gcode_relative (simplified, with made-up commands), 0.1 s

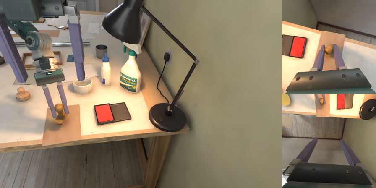R 293 38 1110, -2 7 -100, 82 57 3, 80. L 144 154 853, 46 -29 -84, -54 -84 0, 26. Camera 515 -137 1272, -26 75 -60, 91 40 11

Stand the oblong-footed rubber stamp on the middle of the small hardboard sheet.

T2 G91 G1 X-0.4 Y0.2 Z-3.6 A0.0 B0.0 C0.0 S0.0
